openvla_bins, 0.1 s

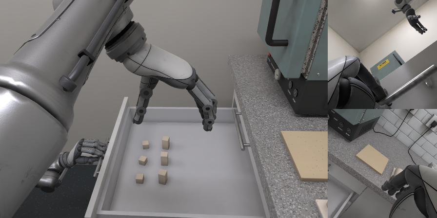R 15 12 494, 3 81 58, 100 1 -7, 104, tips 9 -10 133, 25 112 135, 7 113 135, -11 113 131. L -221 171 1007, 99 10 0, -8 81 58, 0, tips 17 -41 134, 23 -55 136, 6 -53 134, -12 -56 131. Camera 754, -3 -81 -58

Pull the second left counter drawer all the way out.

129 128 128 128 128 128 255 128 128 128 128 128 128 128 128 128 128 128 128 129 128 128 128 128 128 0 128 128 128 128 128 128 128 128 128 128 126 128
